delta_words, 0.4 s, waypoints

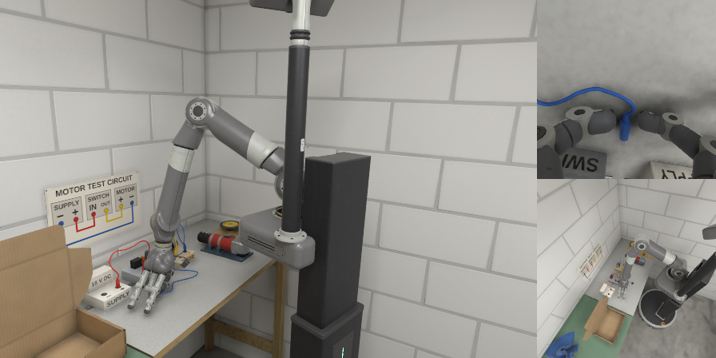R -378 697 1154, -11 99 -3, -23 -5 -97, 22, tips 0 -23 157, 30 125 157, 0 22 160, -30 123 158. Base. Camera 1561, 1 22 98, 100 -3 0

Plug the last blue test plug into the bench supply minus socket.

R left 1 near 2 tipaway 0 close 11t500505500i500501499m500492500r500501499 B500500500
